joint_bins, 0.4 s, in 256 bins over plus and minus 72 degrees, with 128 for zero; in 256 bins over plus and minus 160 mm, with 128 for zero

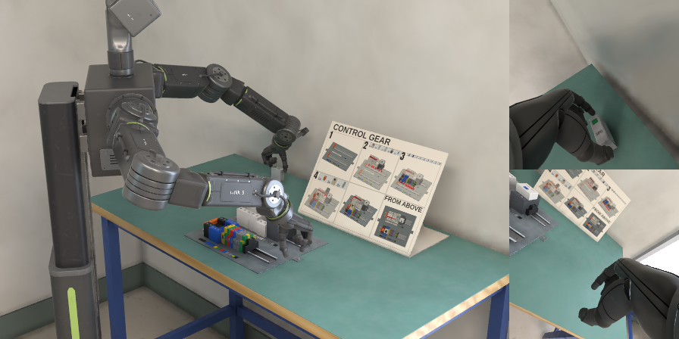R joints 65 89 -86 122 69 -36 15, 431 -329 150, 0 1 -100, 90 43 0, 21, tips 12 16 104, 12 62 105, 5 37 62, -9 34 56, -18 33 50. L joints 81 40 -128 49 79 -74 150, 545 508 41, 17 12 -98, 57 -82 0, 37, tips 12 -5 104, 13 -73 105, 5 -36 62, -8 -34 56, -18 -32 50. Torso joints 826. Base. Camera 95 -1936 973, 14 92 -35, 99 -15 -1

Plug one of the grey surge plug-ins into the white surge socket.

128 128 128 128 128 128 128 66 128 128 128 128 128 128 128 128 128 128 128 128 128 128 128 128 128 128 128 128 128 128 93 128 122 128 128 134 128 128 128 128 128 128 128 128 128 128 128 128 128 128
